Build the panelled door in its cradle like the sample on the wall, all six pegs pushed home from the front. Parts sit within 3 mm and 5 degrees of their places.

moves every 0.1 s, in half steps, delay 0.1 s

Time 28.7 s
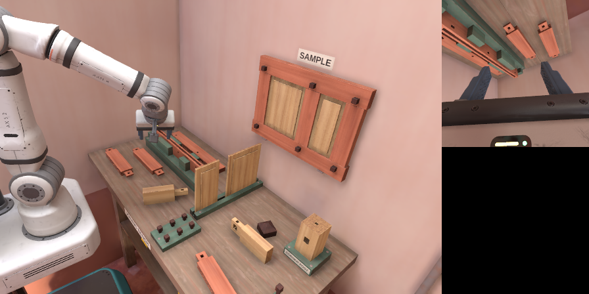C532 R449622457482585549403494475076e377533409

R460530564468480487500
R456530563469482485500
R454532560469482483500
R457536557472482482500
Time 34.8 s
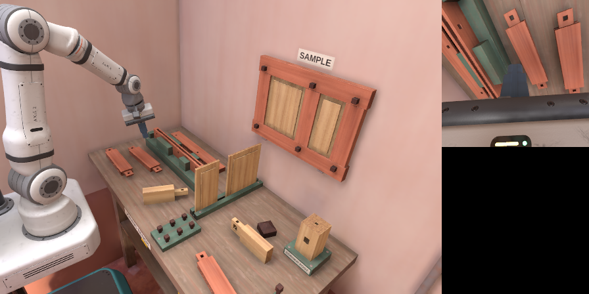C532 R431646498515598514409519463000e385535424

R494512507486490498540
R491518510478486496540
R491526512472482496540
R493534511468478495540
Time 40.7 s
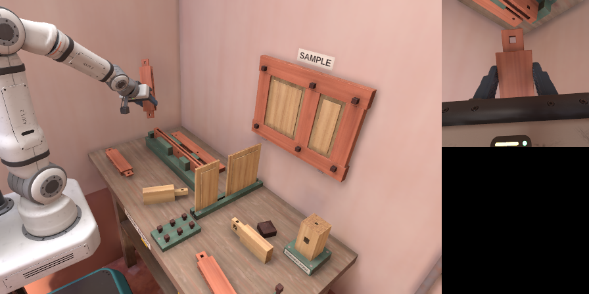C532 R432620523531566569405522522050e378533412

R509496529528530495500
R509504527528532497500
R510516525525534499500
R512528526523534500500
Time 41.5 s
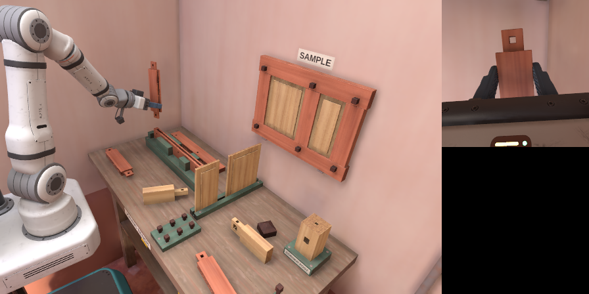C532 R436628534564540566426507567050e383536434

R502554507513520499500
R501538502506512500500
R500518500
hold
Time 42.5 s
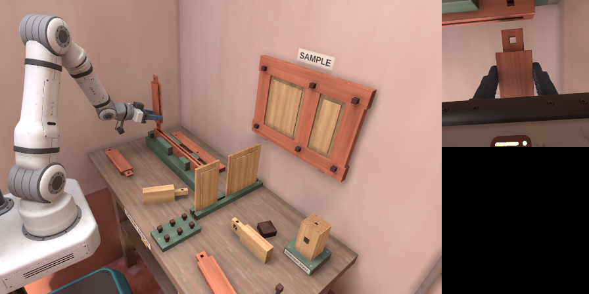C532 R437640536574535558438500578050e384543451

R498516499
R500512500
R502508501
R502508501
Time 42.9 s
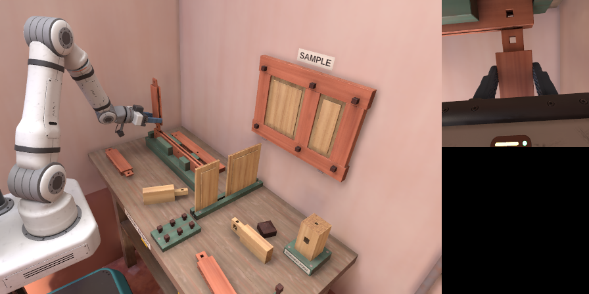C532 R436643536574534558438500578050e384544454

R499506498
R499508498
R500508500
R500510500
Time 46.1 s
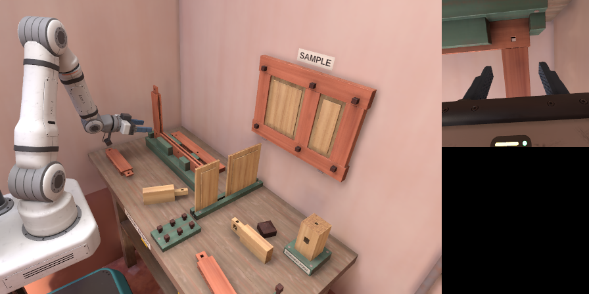C532 R425649527574534559438500578070e380545455

R498498499
hold
hold
hold
hold
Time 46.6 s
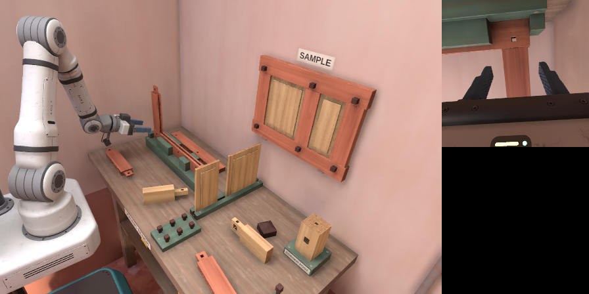C532 R425649526574534558438500578070e379544455

hold
R500498500
R500490500e499492502
R500478500e499480502
R500466500e499466504
R500458500e499458502
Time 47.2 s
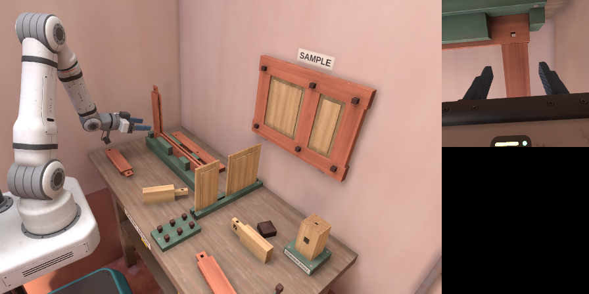C532 R425646526574534558438500578070e379542455

R500448500e499452496
R500442500e499450489
R500444500e498450491
R500452500e501454498
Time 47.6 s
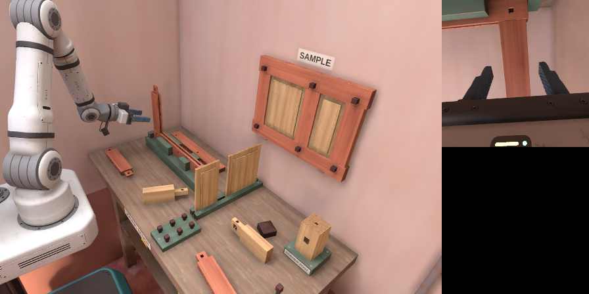C532 R425635526574534558438500578070e379533453

R500456500e499456502
R500456500e499456502
R500454500e500454500
R500456500e499456502
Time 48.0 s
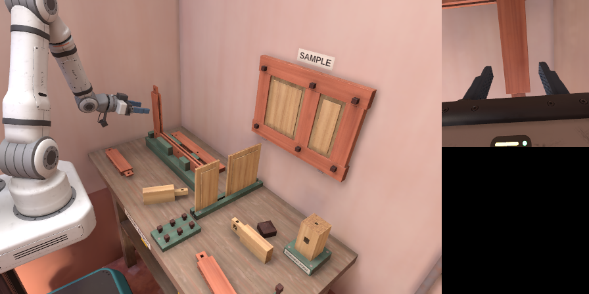C532 R425626526574534558438500578070e379523453

R500456500e499456502
R501456498e499456502
R500456500e499456502
R500456500e499456502
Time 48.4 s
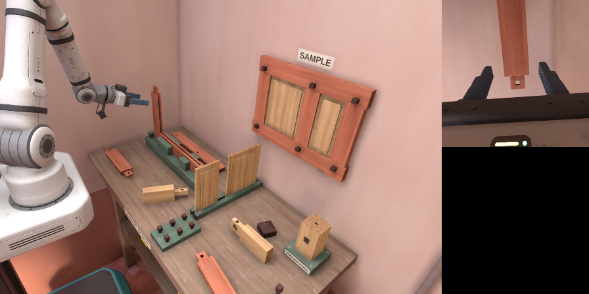C532 R425617526574534558438500578070e379514453

R500454500e499456502
R500454500e499454502
R500454500e499454502
R500454500e500454500
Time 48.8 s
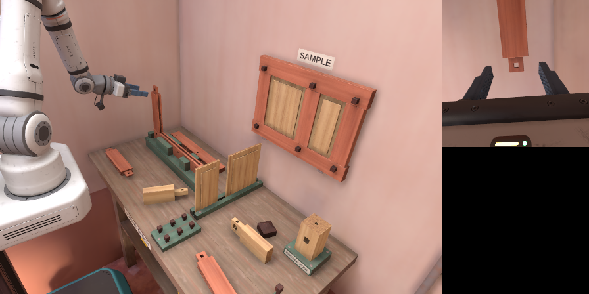C532 R425608526574534558438500578070e379505453

R500454500e499456502
R500462500e499460510
R500474500e501470513
R500486500e500484508
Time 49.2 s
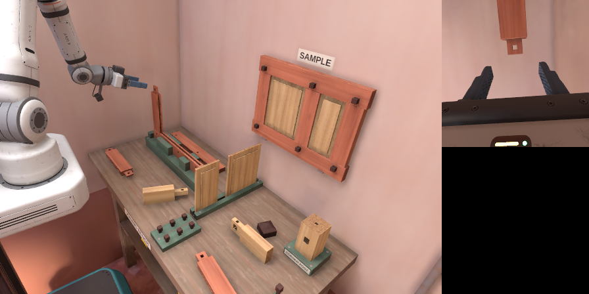C532 R425599526574534558438500578070e379495454

hold
hold
hold
hold
B499500500
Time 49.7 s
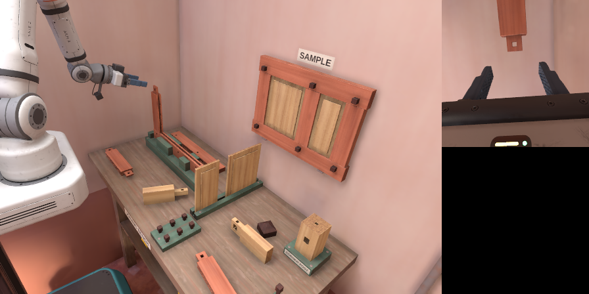C532 R425598526574534558438500578070e379493455

B491500500
B479500500
B469500500
B466500500
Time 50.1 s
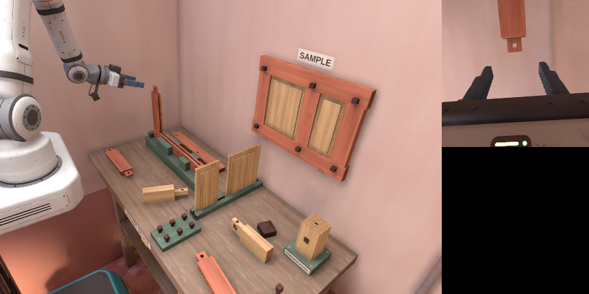C532 R421598523574534558438500578070e376493453

R500500500 B471500500
B483500500
hold
hold
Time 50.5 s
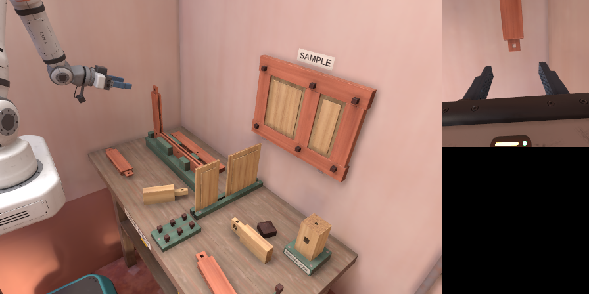C532 R412598517574534558438500578070e367493446

hold
hold
R498500499496498501500
R500502500491496502500
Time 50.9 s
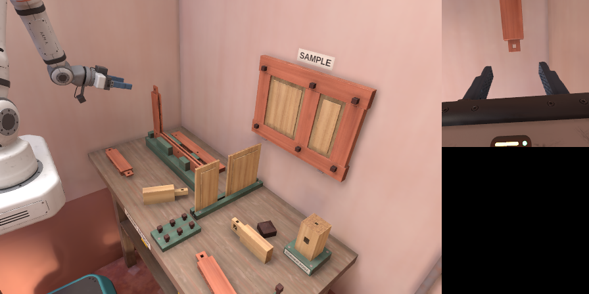C532 R412598518574534558438500578070e367493446

R500502500484490504500
R496502499478486506506
R496504499471484509500
R496506499468482510500
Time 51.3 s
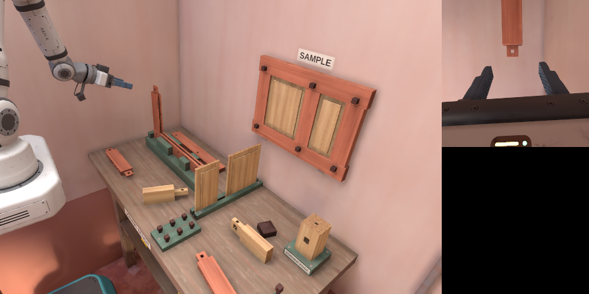C532 R412599518568544559432508573070e368491442

R494508498468478512500
R495510496468476512500
R495512495468476512500
R493516494470474512500
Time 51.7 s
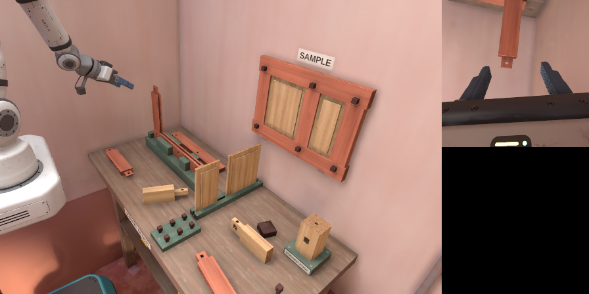C532 R411601517555562556421517559076e369488434

R492518492472472513500
R491522489474472512500
R491528489476470512500
R489536489478468513500
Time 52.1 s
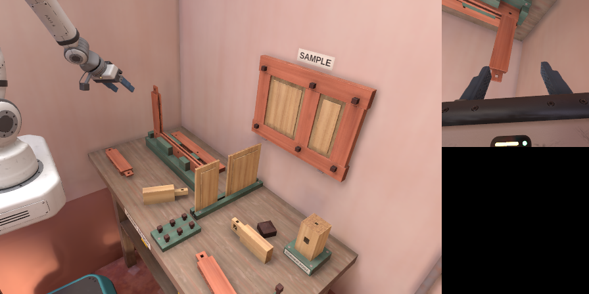C532 R409604516541575552411520541076e371487430

R487542486480466513500
R485546486482466514500
R486554484484464512500
R486558484486464513500
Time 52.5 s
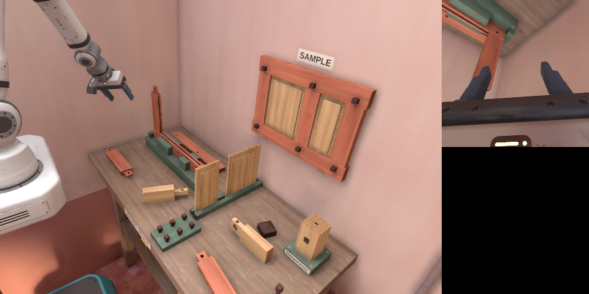C532 R406614513520586548402515514076e375488433

R482566483491462512500
R480570482492462512500
R480578484495460511500
R477584487495458511500
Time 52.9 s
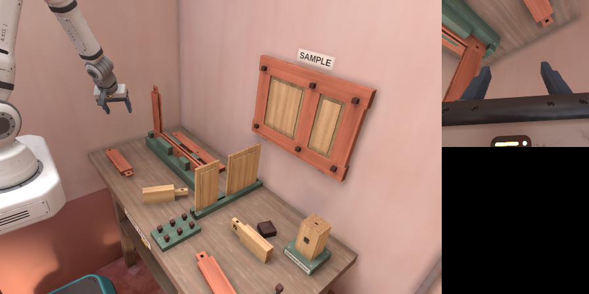C532 R403627509500590544401506487076e382493441

R475590493497460510500
R472596496500460508500
R469602500502460507500
R467606499505460505500
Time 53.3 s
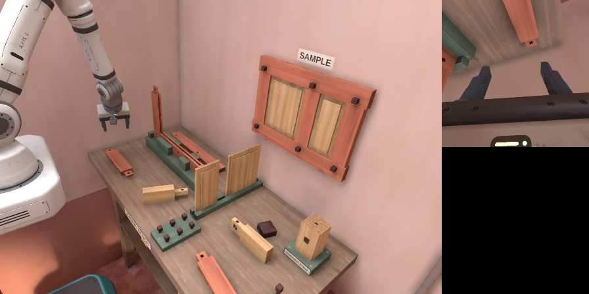C532 R398646508482590540409500459076e393504455

R469600500507466504500
R473588501508472502500
R481562503506482502500
R486540505502490501500
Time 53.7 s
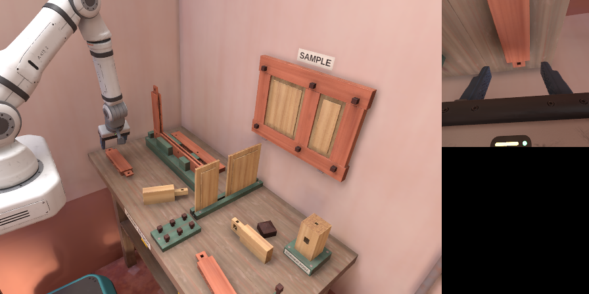C532 R392665509471588539420500440076e401521470

R495518505
hold
hold
R501498498
hold
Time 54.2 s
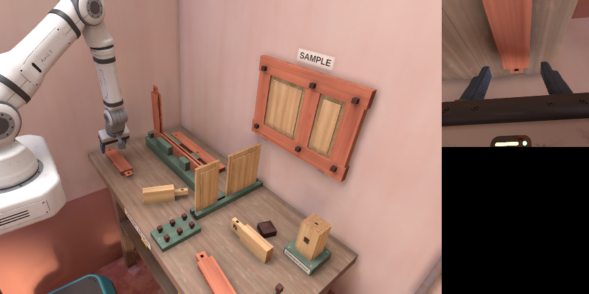C532 R391669509470587538422500438076e402526474

hold
R496508505
R491520512
R486536519
R483546522
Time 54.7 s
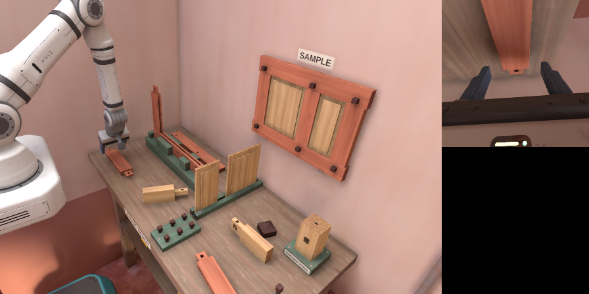C532 R390671510470587538422500438076e401528475

R487540517
R491528512
R495512505
R498504501
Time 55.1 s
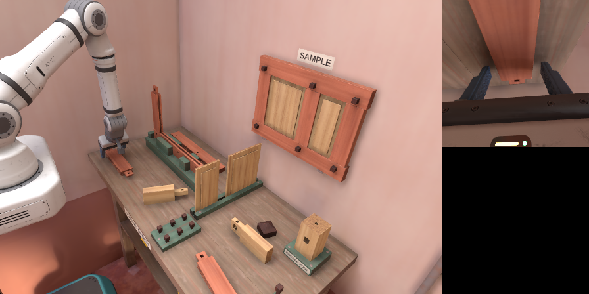C532 R387678514470587538422500438076e400535481

hold
R500500500500500500460
R500500500500500500460
R500500500500500500460
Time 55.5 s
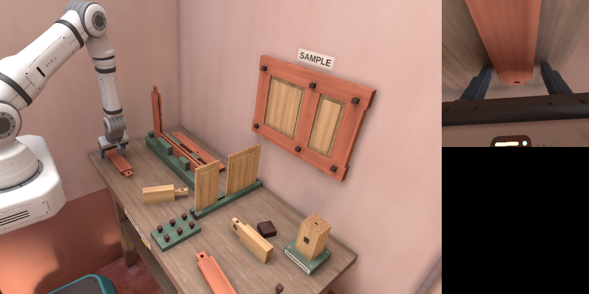C532 R387679514470587538422500438074e400536481

R500500500500500500460
R500498500500500500460
R500498500500500500460
R500498500500500500490
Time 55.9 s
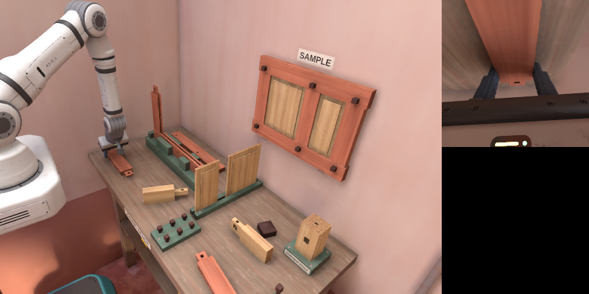C532 R387679514470587538422500438050e400536481

R500500500500500500490
R500500500501500498490
hold
R500498500500500500500
hold
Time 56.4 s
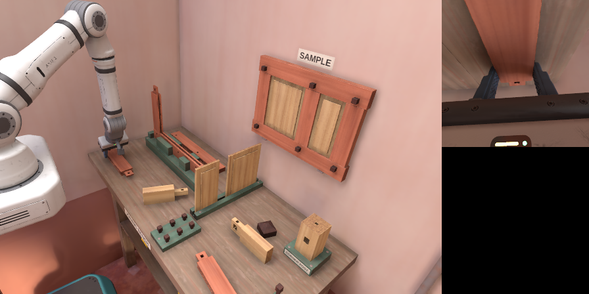C532 R387679514470587538422501438050e400536481

hold
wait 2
R502488499501498498500
R507474498500496494500
R516450496499490487500
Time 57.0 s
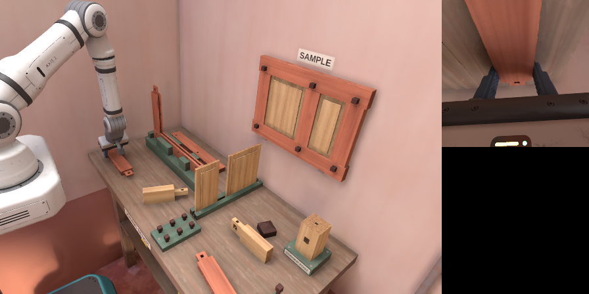C532 R387679514470587538422501438050e400535481

R526428495499484481500
R538414492499480475500
R544410489500480469500
R547412486499478466500
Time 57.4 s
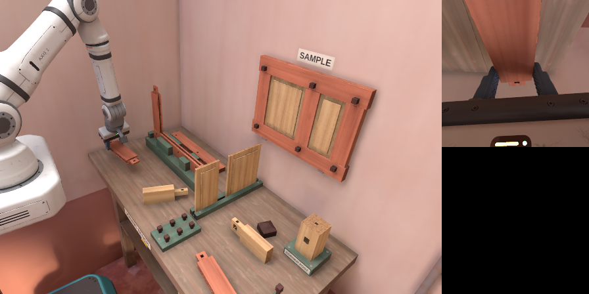C532 R392666513477591536429510430050e397522473

R550416485499478465500
R554422484499480465500
R556426484499480465500
R558434485499480465500
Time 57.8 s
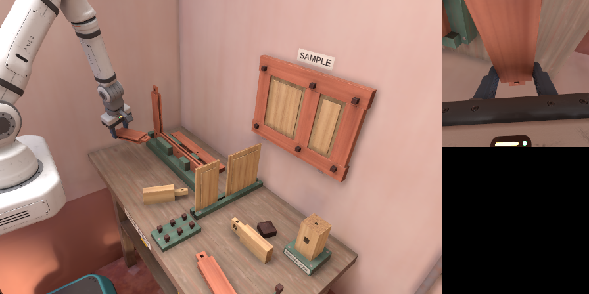C532 R402649510494594534445525421050e392507460

R560440485499480465500
R562446484499480466500
R562448486497480466500
R564452486497480466500
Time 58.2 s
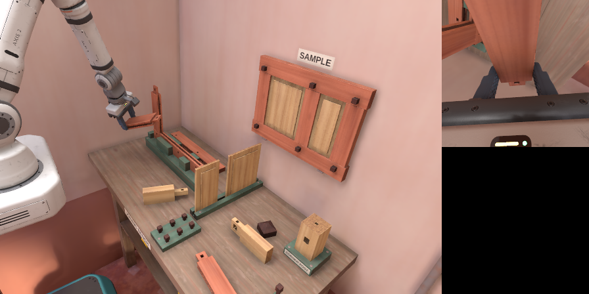C532 R413637508510593534462535415050e389499449

R562456486497480466500
R564460486497480466500
R564464486497480464500
R561470488496480464500
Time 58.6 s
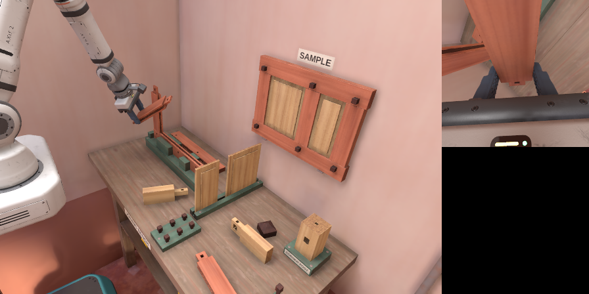C532 R427627504529589535486540409050e388495442

R559474487496480464500
R559478487493480465500
R558484487493480465500
R557490489495480465500
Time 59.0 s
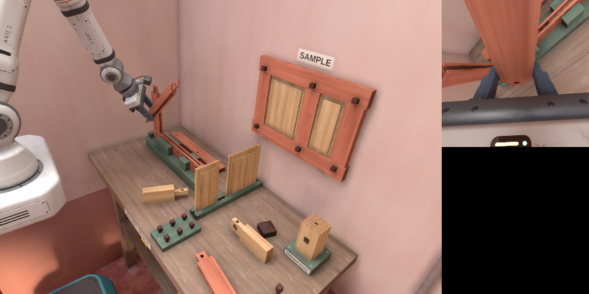C532 R438622502543582538507539408050e389494440

R553496490495480465500
R552504492495480465500
R550514493493480465500
R547526494493480467500
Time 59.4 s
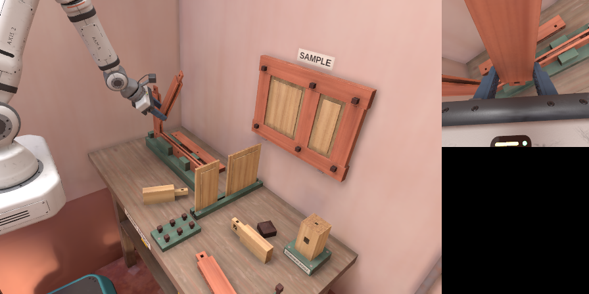C532 R451621500557570542531529410050e394496442

R545536496493478467500
R542548497493478467500
R538558498492478469500
R530566496493482471500
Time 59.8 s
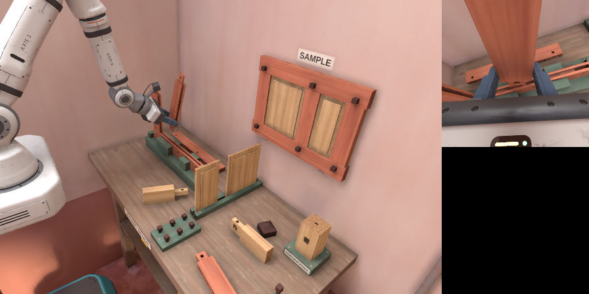C532 R461628499565558548550515415050e405505449

R521564493494484476500
R512552495497488482500
R505534497496494491500
R501518498499498496500
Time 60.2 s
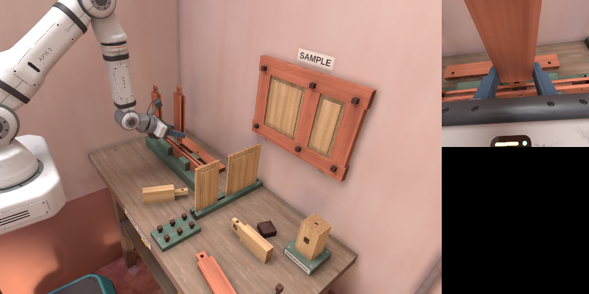C532 R465640498568549554561502421050e417520457

hold
R501500498
hold
hold
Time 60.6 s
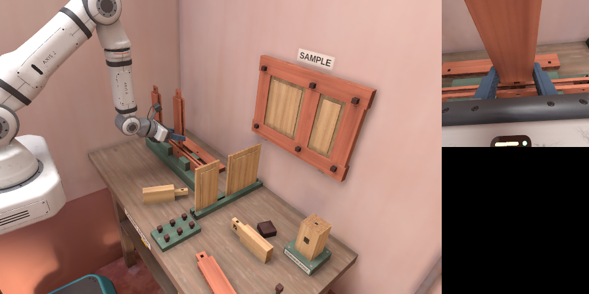C532 R466643498569548554562500422050e419522459

hold
R499506502
R499512504
R499516504
R499512502
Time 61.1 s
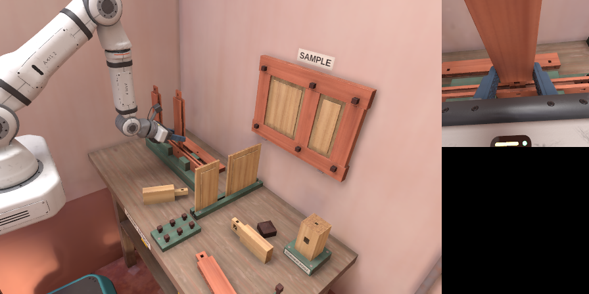C532 R466644498569548554562500421050e419524460

R500510500500498500500
R500508500
R500506500
R499506498
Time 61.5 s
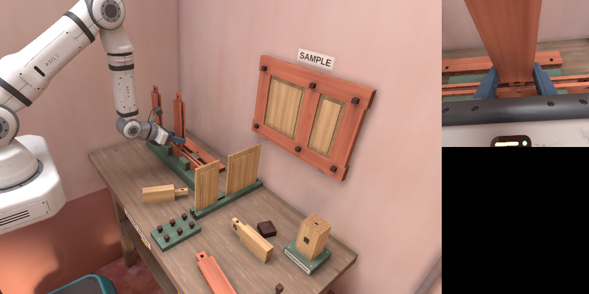C532 R466647499568548555563500422050e420526461

R499508498
R502510499
R500510500
R498510501
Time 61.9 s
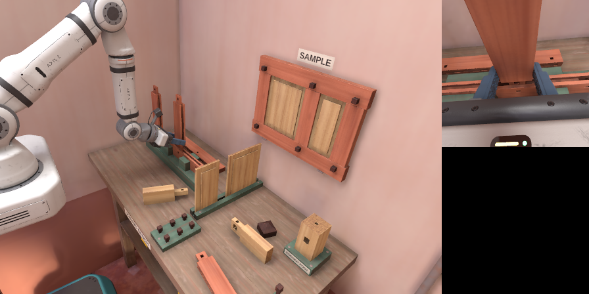C532 R466648499568548555563500422050e421528461

R498514501
R499518502
R499522502
R499522502
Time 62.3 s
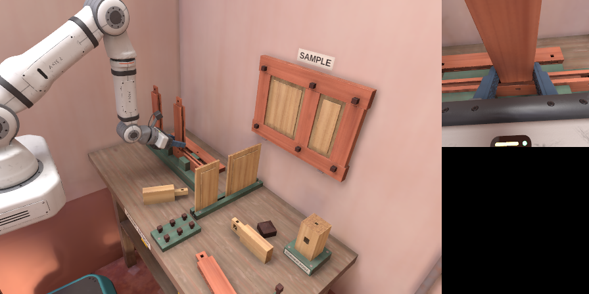C532 R466651499569548555562500422050e422530463

hold
hold
hold
R498502501500500500510
R498502501500500500508
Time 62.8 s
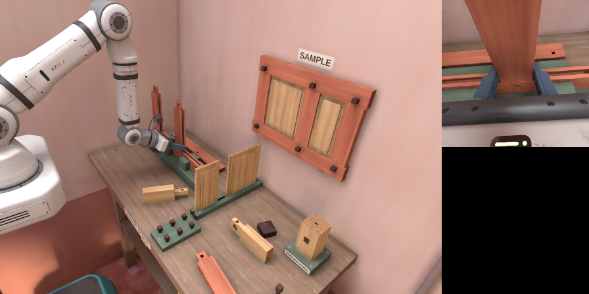C532 R466654499569548555562500422050e423533464

hold
R500500500
hold
hold
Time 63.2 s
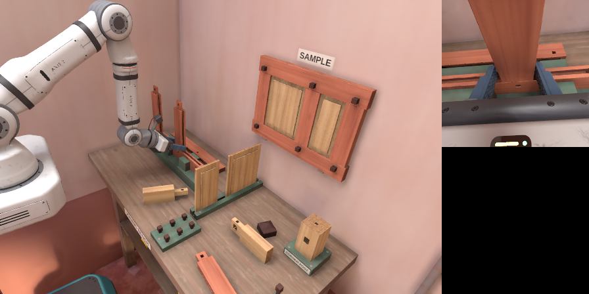C532 R466654499569548555562500422058e423533464

R495496496500500500512
R486492490
R473480476497498503500
R460468458492496506500
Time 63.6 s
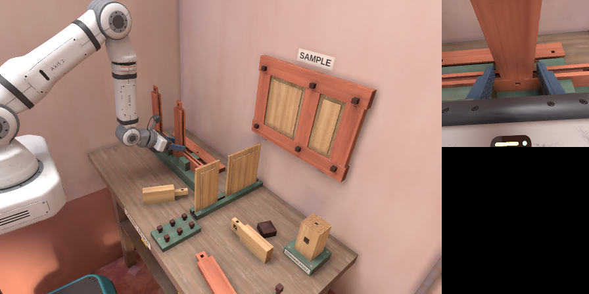C532 R464653497569548555562500422068e423533464

R454462440485492510506
R459468429475488516500
R474474422468486518500
R489480418466484518500
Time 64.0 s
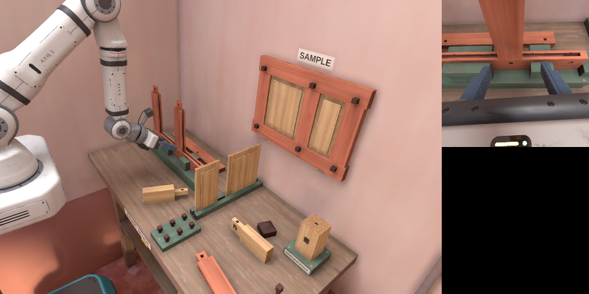C532 R456646485560561552568495426076e420520456

R501484415466484518500
R512488412466484518500
R515492407465482515500
R519494401465480513500
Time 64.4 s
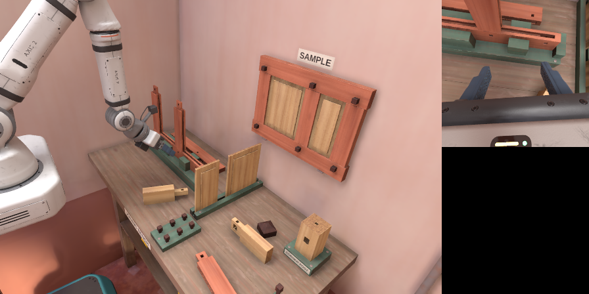C532 R456644470548576543575488435076e418507438

R522496396466480511500
R526498391466480509500
R526502389467478507500
R531504388465478507500
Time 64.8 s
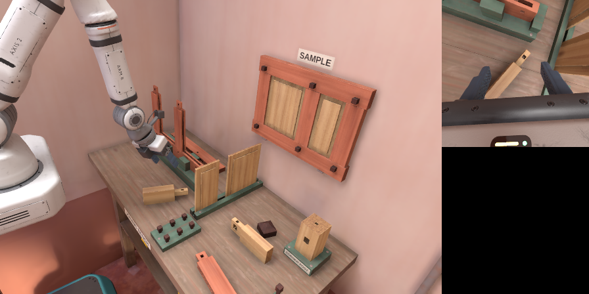C532 R460643446535590527586480453076e418501423

R535506387465478507500
R541506387465476505500
R547510389467476506500
R552512392470476504500
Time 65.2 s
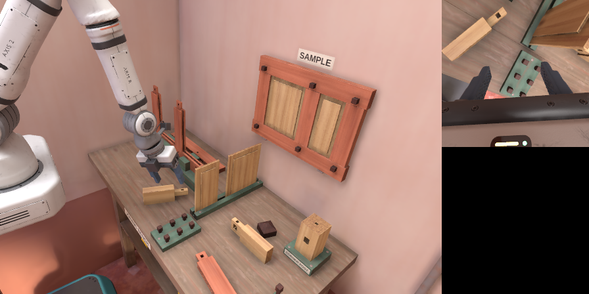C532 R468644423528595510593475474076e420500412

R560512396470476504500
R562512397470474504500
R565514398469474506500
R569520399469474506500
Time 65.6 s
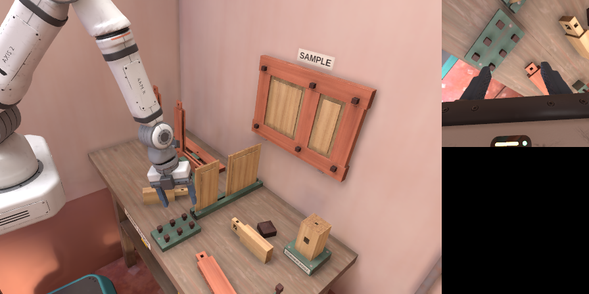C532 R479647401524597495597476496076e427505404

R572526404470472504500
R574532406472472505500
R573536408472472505500
R571538409473472507500
